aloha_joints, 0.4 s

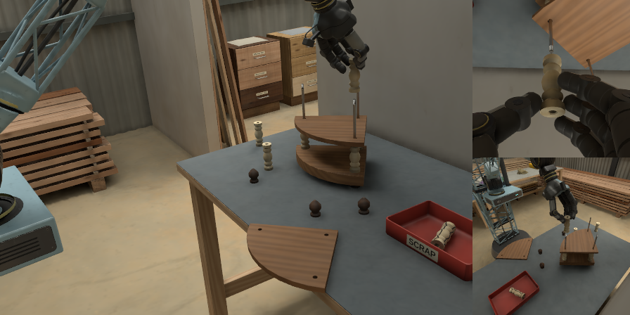R joints 11 40 8 67 -4 43 -87, 1003 -101 379, 50 -2 -86, 11 99 4, 25, tips 0 -23 175, 30 16 176, 0 25 179, -30 16 177. Torso joints 474. Base. Camera 33 -1014 684, 49 78 -39, 82 -56 -10
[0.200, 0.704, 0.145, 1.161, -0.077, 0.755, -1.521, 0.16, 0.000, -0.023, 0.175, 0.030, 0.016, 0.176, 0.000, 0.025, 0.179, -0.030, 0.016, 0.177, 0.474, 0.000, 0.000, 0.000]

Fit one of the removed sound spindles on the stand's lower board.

[0.193, 0.712, 0.139, 1.170, -0.086, 0.742, -1.515, 0.07, 0.000, -0.017, 0.173, 0.030, 0.016, 0.177, 0.000, 0.016, 0.176, -0.030, 0.016, 0.176, 0.474, 0.000, 0.000, 0.000]
